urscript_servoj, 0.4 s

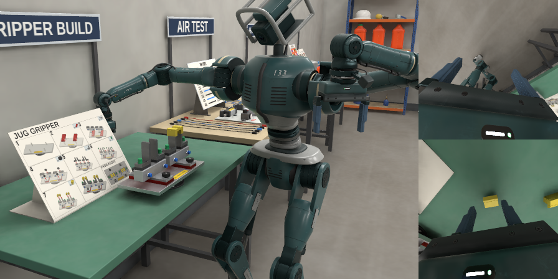R joints 100 86 -118 73 -83 73 -1, 361 -626 68, 0 2 -100, -24 -97 -2, 56. L joints 143 72 -123 106 -71 104 -103, 381 383 316, 0 0 -100, 71 -71 0, 110. Torso joints 389. Base. Camera 1418 766 578, -76 -60 -27, -62 79 0
servoj([1.7473, 1.5095, -2.0615, 1.2697, -1.4431, 1.2763, -0.0242]) # right
rq_move(124) # right
servoj([2.4980, 1.2644, -2.1399, 1.8529, -1.2321, 1.8093, -1.8030]) # left
rq_move(0) # left
set_torso([0.389])
set_base([0.000, 0.000, 0.0000])

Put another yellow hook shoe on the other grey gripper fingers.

servoj([1.7328, 1.5006, -2.0673, 1.2592, -1.4327, 1.2528, -0.0281]) # right
set_base([0.000, 0.000, 0.0002])
